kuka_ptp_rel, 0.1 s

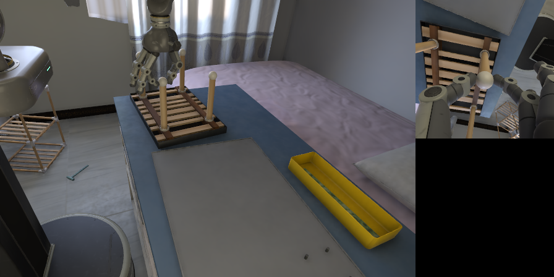R joints -62 31 -49 120 21 51 137, 487 161 1021, 0 0 -100, -93 -37 0, 27, tips 0 -26 175, 30 96 176, 0 24 178, -30 95 176. Torso joints 852. Base. Camera 406 -676 1366, 25 78 -57, 96 -25 7

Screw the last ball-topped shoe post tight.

GRIP(29.5)
SET_thumb({thumb_x 0.0, thumb_y -2.3, thumb_z 0.2})
SET_middle({middle_x 0.0, middle_y 2.0, middle_z 0.3})
